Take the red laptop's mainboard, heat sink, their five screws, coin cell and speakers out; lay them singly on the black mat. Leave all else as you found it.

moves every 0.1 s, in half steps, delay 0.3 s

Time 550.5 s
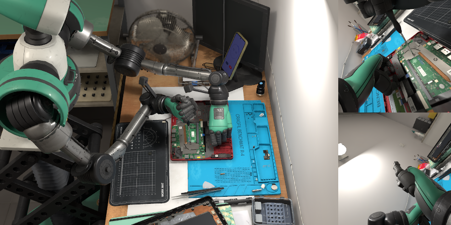C543 R510758540593464505500485401000t554600577i523546556m505545553r488542546l471540543e427780491 L519809541500600501505499600001t518465606i518441608m507457574r490460565l479461559e449761599

hold
hold
hold
R502496500
R502492500
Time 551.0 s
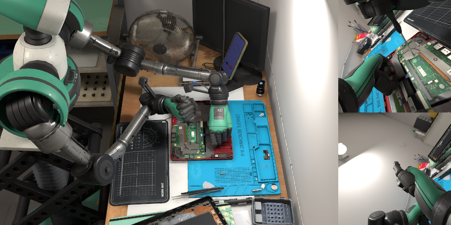C543 R510758540593464506500485401000t554600577i523546556m505545553r488542546l471540543e427780491 L519809541500600501505499600001t518465606i518441608m507457574r490460565l479461559e449761599

R502490498500506500500
R499494494500514500500
R499498494500518500500
R502500496500516502500
R502502498500506502500
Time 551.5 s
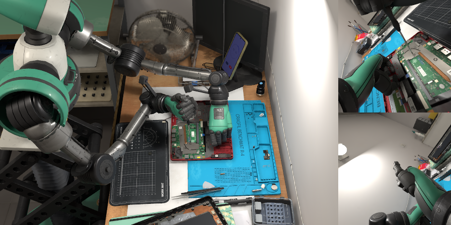C543 R510756540593464502496484401000t554600577i523546556m505545553r488542546l471540543e427780492 L519809541500600501505499600001t518465606i518441608m507457574r490460565l479461559e449761599

R502502500500496500500
R500504502500492500500e503500486 Li499497503
R500502502500492500500
R500502502500492500500
R502506502500492500500
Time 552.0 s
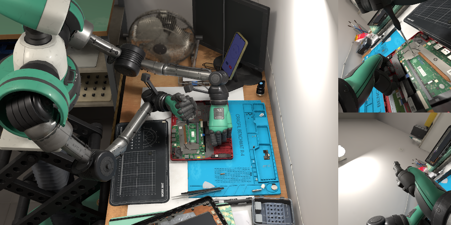C543 R510757539593464498492484402000t554600577i523546556m505545553r488542546l471540543e427780494 L519809541500600501505499600001t518465606i518441608m507457574r490460565l479461559e449761599

R502506504500494500500
R500504504500494500500
R500504502500494500500
R500506500
R502506500500498500500
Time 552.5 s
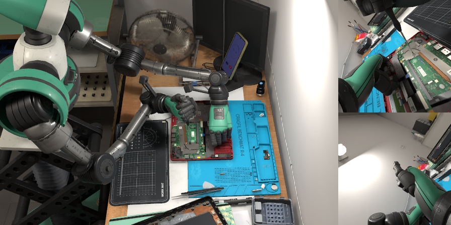C543 R510757540593464504498484401000t554600577i523546556m505545553r488542546l471541543e427780491 L519809541500600501505499600001t518465606i518441608m507457574r490460565l479461559e449761599

hold
hold
hold
hold
hold
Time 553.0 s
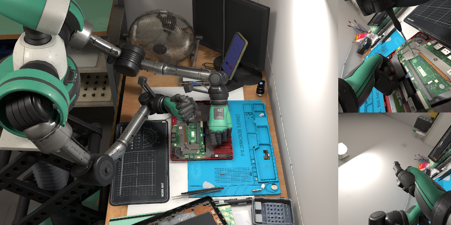C543 R509757540593465507501484401000t554600577i523546556m505545553r488542546l471541544e427780490 L519809541500600501505499600001t518465606i518441608m507457574r490460565l479461559e449761599

R502500498
R502494498
R504494500502508500500 Li499496504
R504494502502516500500
R502498502500518500500
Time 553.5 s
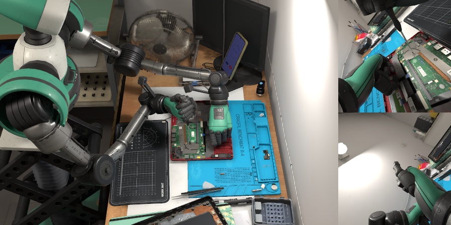C543 R509757540593465506501484401000t554600577i523546556m505545553r488542546l471540543e427780490 L519809541500600501505499600001t518465606i518441608m507457574r490460565l479461559e449761599

R502500498500514500500
R502502498500506500500
R502502500500496500500
R500502502500492500500
R500504502500492500500
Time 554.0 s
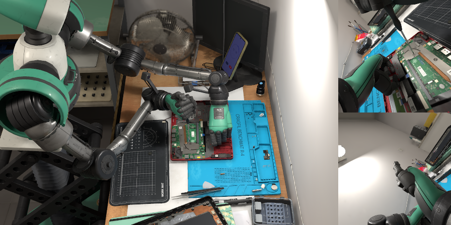C543 R510756540593465496490485402000t554600577i523546556m505545553r488542546l471540543e428779495 L519809541500600501505499600001t518465606i518441608m507457574r490460565l479461559e449761599

R502504502500492500500
R502504502500492500500 Li499496503
R502504502500494500500
R500504502500494500500
R500504502500494500500
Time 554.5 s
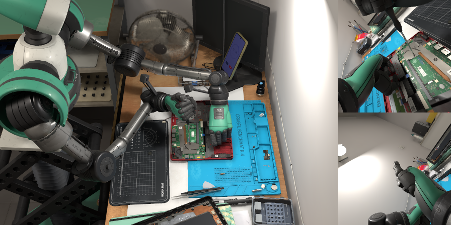C543 R510757541593464502497485401000t554600577i523546556m505545553r488542546l471540543e427780493 L519809541500600501505499600001t518465606i518441608m507457574r490460565l479461559e449761599

hold
R502504502500498500500
hold
hold
hold
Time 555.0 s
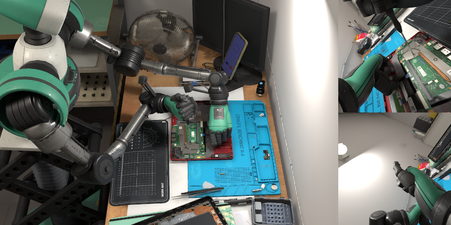C543 R509757541593464506500485401000t554600577i523546556m505545553r488542546l471541544e427780491 L519809541500600501505499600001t518465606i518441608m507457574r490460565l479461559e449761599

Li499496502
hold
hold
R500502500
R500496500
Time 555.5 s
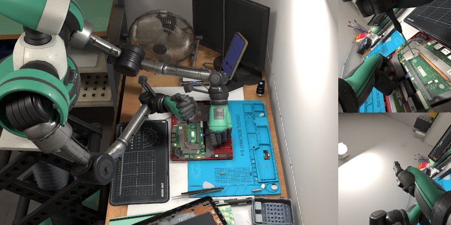C543 R510757541593464506501484401000t554600577i523546556m505545553r488542546l471541544e427780491 L519810541500600501505499600001t518465606i518441607m507457574r490460565l479461559e449761599

R502494498500504500500
R501494494500512500500e509494511
R501496492500516500500 Li499497503
R501498494502516500500 Li499497504
hold
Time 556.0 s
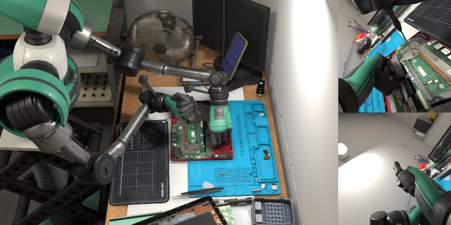C543 R510757541594465503497484401000t554600577i523546556m505545553r488542546l471540543e427780492 L519810541500600501505499600001t518465606i518441607m507456574r490460565l479461559e449761599

R502502500500500500500
R502504502500494500500
R500504502500492500500
R500504502500492500500
R500504502500492500500
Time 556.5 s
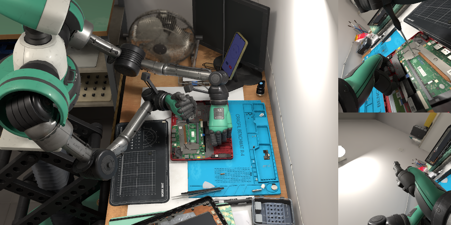C543 R510756540593464498492485401000t554600577i523546556m505545553r488542546l471540543e428779494 L519809541500600501505499600001t518465606i518441608m507457574r490460565l479461559e449761599

R502504502500494500500
R502504502500494500500
R500504502498494500500
R500504502
R502504502500496500500
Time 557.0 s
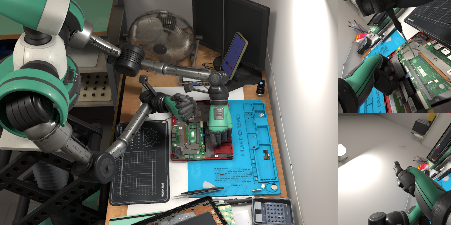C543 R510757540593464504498485401000t554600577i523546556m505545553r488542546l471540543e427780492 L519809541500600501505499600001t518465606i518441608m507457574r490460565l479461559e449761599

hold
hold
hold
hold
hold
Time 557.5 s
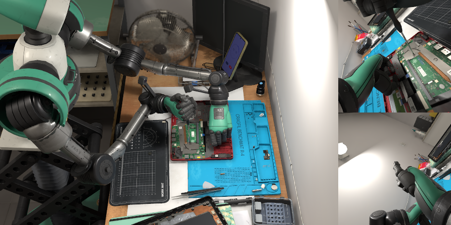C543 R509757541593465507501485401000t554600577i523546556m505545553r488542546l471541544e427780491 L519809541500600501505499600001t518465606i518441608m507457574r490460565l479461559e449761599

Li499496503
R502504500500498500500
R502502500500492500500
R500502502500484500500
R498502504500478498500
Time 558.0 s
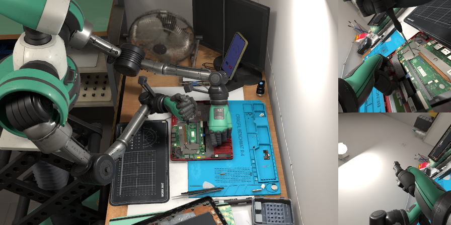C543 R509757541593465507502485401000t554600577i523546556m505545553r488542546l471541544e427780490 L519809541500600501505499600001t518465606i518441608m507457574r490460565l479461559e449761599

R497504506500474498500
R497502508500470498500
R497502506500470500500
R497504506500470500500
R497502506500470498500
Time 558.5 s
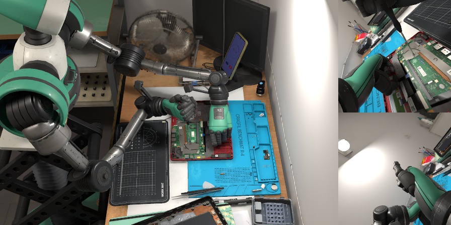C543 R509757543590464525521484403000t554600577i523546556m505545553r488542546l471540544e425781482 L519809541500600501505499600001t518465606i518441608m507457574r490460565l479461559e449761599

R495502507500470498500
R494502505500470500500
R494502505500470500500
R494502505500470498500
R494502505500470498500
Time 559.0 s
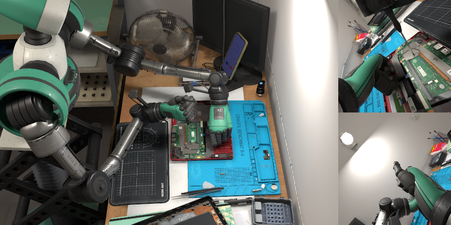C543 R507757546581465547545484412000t554600577i523546556m505545553r488542546l471541544e424780471 L519809541500600501505499600001t518465606i518441608m507457574r490460565l479461559e449761599

R494502505500470500500
R494502505500470500500
R492502503500470500500
R492502503500470498500
R494502503500470500500 Li499496502
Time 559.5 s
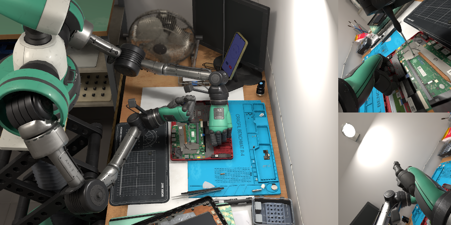C543 R505757548566465566566484426000t554600577i523546556m505545553r488542546l471541544e424776460 L519809541500600501505499600001t518465606i518441608m507457574r490460565l479461559e449761599

R494502503500470500500
R494502501502474500500
R494502501502480500500
R496502500500486500500
Li499496503
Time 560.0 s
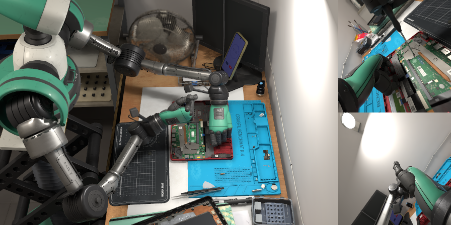C543 R502757549547464581582484445000t554600577i523546556m505545553r488542546l471541544e426770451 L519810541500600501505499600001t518465606i518441607m507456574r490460565l479461559e449761599

R502502500
hold
Li499497504
R502500500500500500500
hold
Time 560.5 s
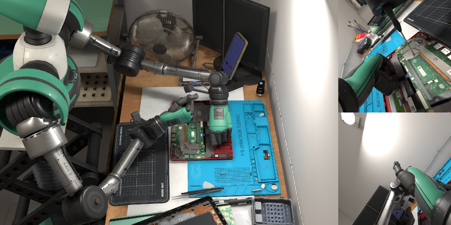C543 R501757549542465584585483450000t554600577i523546556m505545553r488542546l471541544e426769449 L519810541500600501505499600001t518465606i518441607m507456574r490460565l479461559e449761599

hold
R502500500502502500500
hold
R502500500
hold
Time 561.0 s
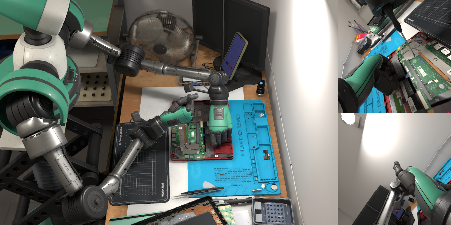C543 R501757549542465584585483450000t554600577i523546556m505545553r488542546l471541543e426769449 L519809541500600501505499600001t518465606i518441608m507457574r490460565l479461559e449761599

R502498500
hold
R502496500
hold
R502496500
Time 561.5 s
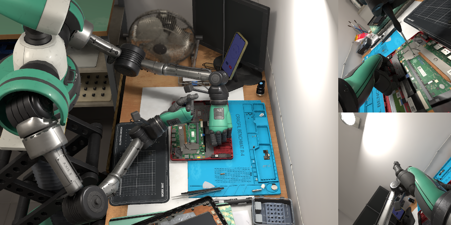C543 R501757549542464583585483450000t554600577i523546556m505545553r488542546l471541543e426769449 L519809541500600501505499600001t518465606i518441608m507457574r490460565l479461559e449761599

R502496500
R502494500
R500494500
hold
R500498500
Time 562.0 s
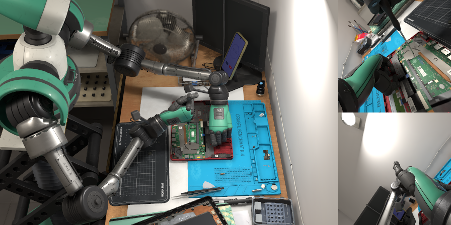C543 R501756549542464583585484450000t554600577i523546556m505545553r488542546l471541543e426769449 L519809541500600501505499600001t518465606i518441608m507457574r490460565l479461559e449761599

hold
R502500500
hold
R500498500500496500500 Li499496503
R498494500500490500500
R496488498500482500500
R494484499500474500500
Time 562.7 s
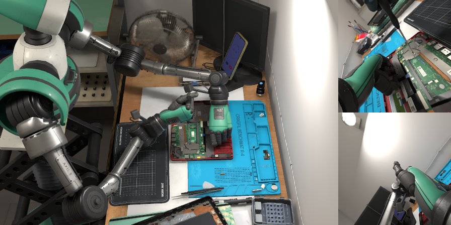C543 R501755549542464584585484450000t554600577i523546556m505545553r488542546l471541543e426768449 L519809541500600501505499600001t518465606i518441608m507457574r490460565l479461559e449761599

R492480499500470500500
R490476501500466498500
R488478501500466498500
R486480499500466498500
R480488500498468498500 L498512502
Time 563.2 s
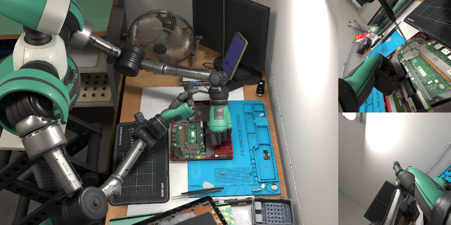C543 R499751549525464590593483467000t554600577i523546556m505545553r488542546l471541543e427764444 L519809541500600501505499600001t518465606i518441608m507457574r490460565l479461559e449761599

R472494499495472494500
R464502500495474492500
R458506502497476490500
R454508503497476488500
R452510503495476486500
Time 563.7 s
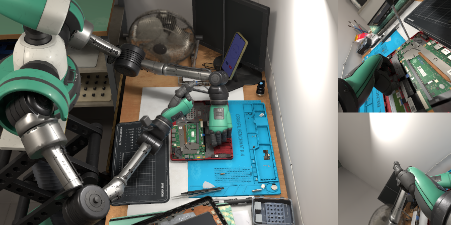C543 R492748550499465594598480494000t554600577i523546556m505545553r488542546l471541543e430755437 L519809541500600501505499600001t518465606i518441608m507457574r490460565l479461559e449761599

R454510501495476486500
R454510501497476488500
R454508503497476488500
R454508503495476488500
R454510503495476486500
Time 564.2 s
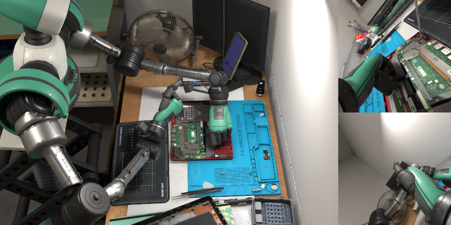C543 R478750550474470592594470517000t554600577i523546556m505545553r488542546l471541543e432749434 L519809541500600501505499600001t518465606i518441608m507457574r490460565l479461559e449761599

R452510503497476486500e514482499
R452510505497476488500e516482500
R452508505495478488500
R454508503495478488500
R454508503495476488500
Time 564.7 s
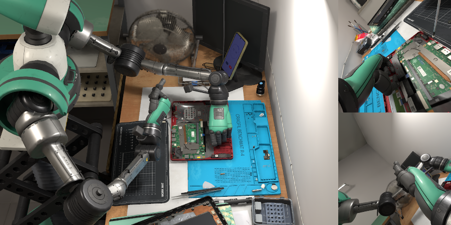C543 R464753550453477585585461536000t554600577i523546556m505545553r488542546l471541543e435744433 L519809541500600501505499600001t518465606i518441608m507457574r490460565l479461559e449761599

R454508505497476488500
R454508505497478486500
R458512502497480488500
R466514501497484488500
R476520502497490490500
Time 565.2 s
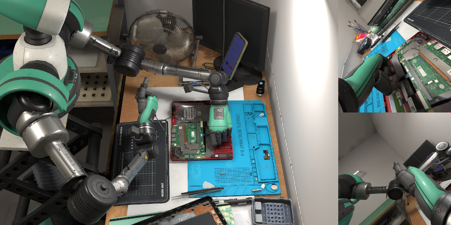C543 R451756551436486575572455553000t554600577i523546556m505545553r488542546l471541543e437742434 L519809541500600501505499600001t518465606i518441608m507457574r490460565l479461559e449761599

R484524502499496490500
R488526499501498492500
R490526499501500492500
R490526501499500492500
R490524501499500492500
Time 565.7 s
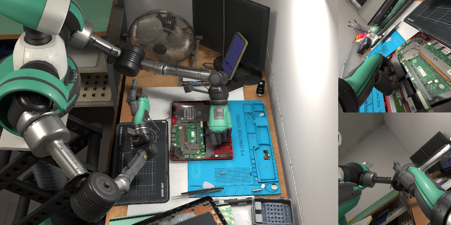C543 R445761551429493570563450559000t554600577i523546556m505545553r488542546l471541543e439743435 L519809541500600501505499600001t518465606i518441608m507457574r490460565l479461559e449761599

R490526499499500492500
R490526499501500492500
R492524501501500492500
R492522501499500492500
R494518501499500494500
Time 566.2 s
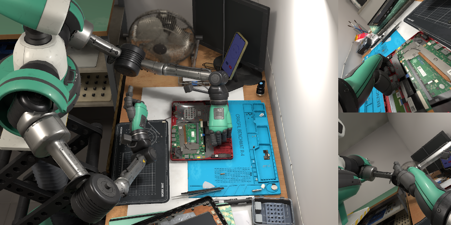C543 R442767551429497570560446559000t554600577i523546556m505545553r488542546l471541543e438745436 L519809541500600501505499600001t518465606i518441608m507457574r490460565l479461559e449761599

R496512500500500496500
hold
hold
hold
hold
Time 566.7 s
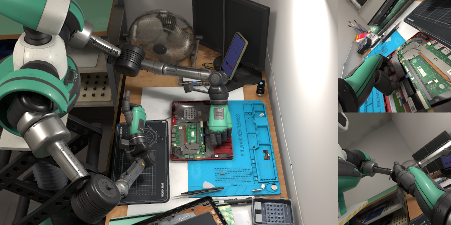C543 R440772551429501570557443559000t554600577i523546556m505545553r488542546l471541543e438747437 L519809541500600501505499600001t518465606i518441608m507457574r490460565l479461559e449761599

hold
hold
R500498500
Li499496504
hold
hold
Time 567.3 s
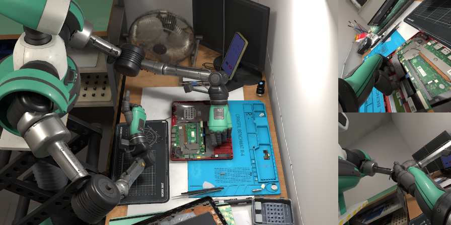C543 R440772551428501570557443559000t554600577i523546556m505545553r488542546l471541543e438747437 L519809541500600501505499600001t518465606i518441608m507457574r490460565l479461559e449761599

R502502500
R502504500
R502506500
hold
R500504500
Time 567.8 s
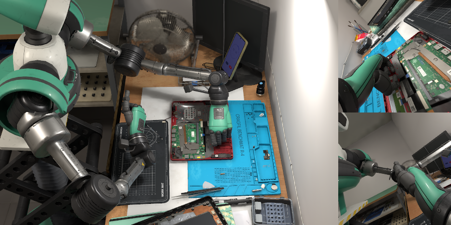C543 R440772551429501570557443559000t554600577i523546556m505545553r488542546l471541543e438747437 L519809541500600501505499600001t518465606i518441608m507457574r490460565l479461559e449761599

R500504500
R502504500
R502504500
hold
hold
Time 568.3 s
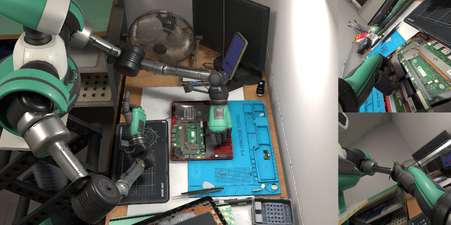C543 R440773551428501570557443559000t554600577i523546556m505545553r488542546l471541543e438747438 L519809541500600501505499600001t518465606i518441608m507457574r490460565l479461559e449761599

R500502500
R498502500 Li499496503
R496502500
R494500499
R494500499
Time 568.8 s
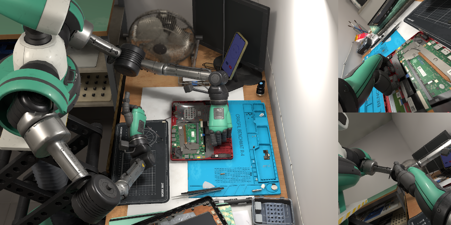C543 R440773551428501570557442559000t554600577i523546556m505545553r488542546l471541543e438748438 L519809541500600501505499600001t518465606i518441608m507457574r490460565l479461559e449761599

R494502499 L498510502
R494502501
L500512502
hold
R502500500
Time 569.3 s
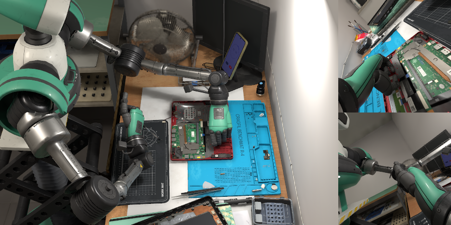C543 R438774551428501570557443559000t554600577i523546556m505545553r488542546l471541543e437748437 L519809541500600501505499600001t518465606i518441608m507457574r490460565l479461559e449761599

hold
R502488500
R500464500
R508446499500500504500
R524442496497496514500
R538448496496496522500
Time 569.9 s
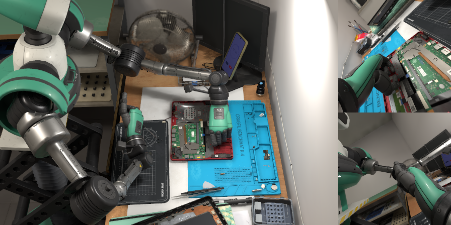C543 R438772551428501570557443559000t554600577i523546556m505545553r488542546l471541543e437747436 L519809541500600501505499600001t518465606i518441608m507457574r490460565l479461559e449761599

R548462499497500526500
R553470505499508528500
R557476508501516528500
R563478510501524528500
R567480509503532528500
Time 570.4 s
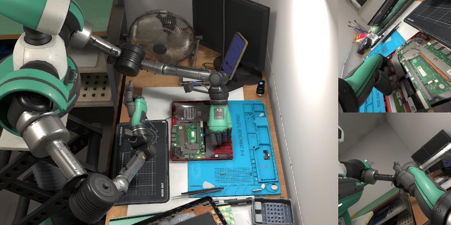C543 R445760551428492569564453561000t554600577i523546556m505545553r488542546l471541543e438742434 L519809541500600501505499600001t518465606i518441608m507457574r490460565l479461559e449761599

R571480507505540528500
R573482503507546527500
R574484497509550525500e466534497
R573488489510554523500 Li499497502
R565490485512558519500
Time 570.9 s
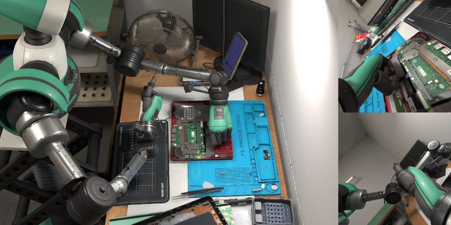C543 R463753554452475584587470540000t554600577i523546556m505545553r488542546l471541543e433747433 L519809541500600501505499600001t518465606i518441608m507457574r490460565l479461559e449761599

R553494489507566511500
R544494494504574504500e449578537 L498510502
R542498494502580502500e457580555
R543500490500584502500e465582574 Li499496503
R545498485500586504500e469582592
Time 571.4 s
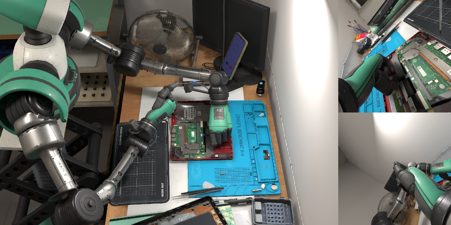C543 R481750551502463593598482491000t554600577i523546556m505545553r488542546l471541543e422761437 L519810541500600501505499600001t518465606i518441607m507457574r490460565l479461559e449761599

R542500482500590504500e475578611
R540504478500592502500e483568628 L500512502
R536512474500596502500e488556640 Li499497503
R528522475502598502500e495540647 Li499497504
R518528476502592502500e500522645
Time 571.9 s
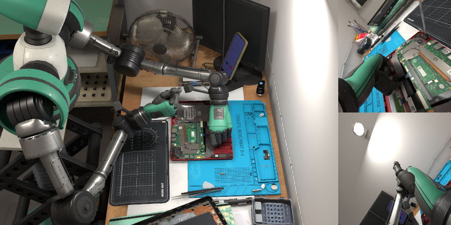C543 R493749547563463568568484428000t554600577i523546556m505545553r488542546l471541543e416779460 L519810541500600501505499600001t518465606i518441607m507456574r490460565l479461559e449761599

R510528481502582504500e507506626
R506522483502566504500e512496599 L498512502
R505514487500548502500e519490566
R503510492500528502500e519490530
R502506498500506500500
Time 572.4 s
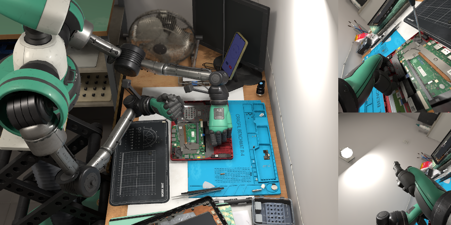C543 R499755539593463506500485401000t554600577i523546556m505545553r488542546l471541543e416784492 L519809541500600501505499600001t518465606i518441608m507457574r490460565l479461559e449761599

R500504502500492500500
R500504504500486500500
R500504504500488502500
R500502504500492502500
L498510502
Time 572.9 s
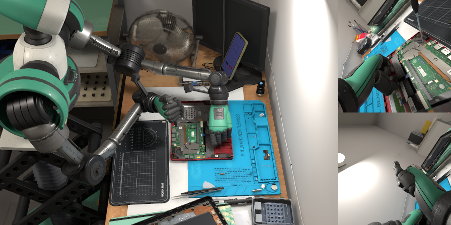C543 R499757537593463494487485402000t554600577i523546556m505545553r488542546l471541543e418783493 L519809541500600501505499600001t518465606i518441608m507457574r490460565l479461559e449761599

hold
L498512502
R500502500
R498504502500496500500
R498506502500494500500
R500506502500492500500
